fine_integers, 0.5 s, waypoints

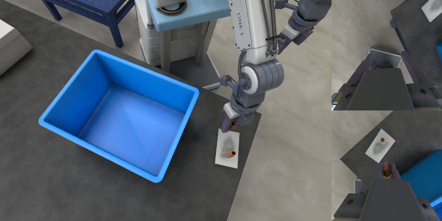R 819 -161 180, 17 1 -99, 4 -100 0, 20. L 632 78 226, 0 0 -100, 34 -94 0, 80. Camera 907 -406 714, -36 12 -93, 30 95 0
81882,-16149,18010,-31276,-672,-2640,2001,63206,7818,22647,30914,5495,41,8000

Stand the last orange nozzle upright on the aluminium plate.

84151,-10479,7828,-31062,-2172,-2680,0,63177,7816,22667,30912,5496,31,8000
